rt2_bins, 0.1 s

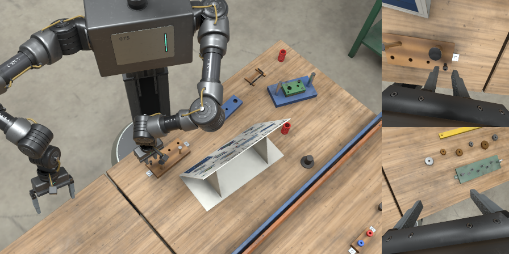R 560 -391 271, 40 -11 -91, 35 -90 26, 110. L 378 -48 80, -1 0 -100, 42 -91 0, 30. Base. Camera 1122 -52 1679, -47 11 -88, 21 98 1

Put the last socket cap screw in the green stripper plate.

0 128 128 128 128 128 128 0 127 127 123 129 126 128 186 128 128 128
